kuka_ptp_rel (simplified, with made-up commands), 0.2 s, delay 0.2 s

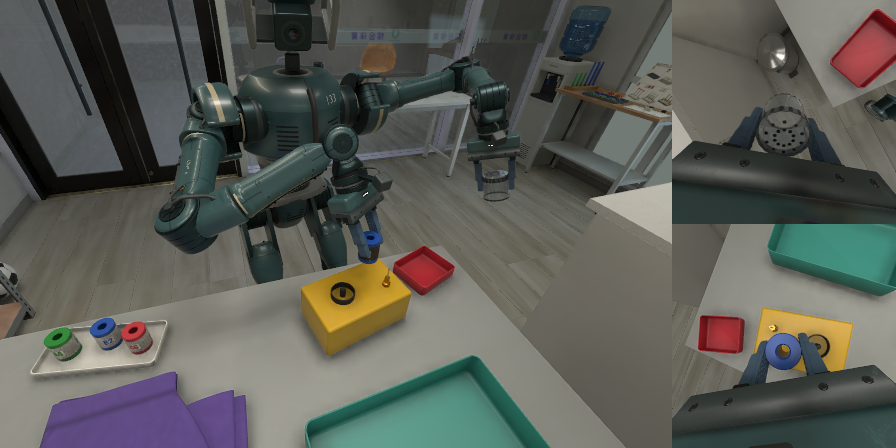R joints 74 25 -62 113 -119 100 53, 468 -39 208, 41 17 -90, 39 -92 0, 40. L joints 133 70 -123 116 -93 81 165, 455 351 237, 35 11 -93, -78 -51 -36, 59. Torso joints 366. Base. Camera 838 -356 615, -68 43 -60, 51 86 4

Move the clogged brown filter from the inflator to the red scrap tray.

R: PTP_REL {A1 0.53, A2 -6.93, A3 -2.14, A4 -5.10, A5 -1.50, A6 -1.49, A7 -1.52}
R: GRIP(28.3)
L: PTP_REL {A1 -0.05, A2 -0.02, A3 -0.02, A4 -0.02, A5 -0.02, A6 -0.05, A7 0.00}
L: GRIP(46.8)
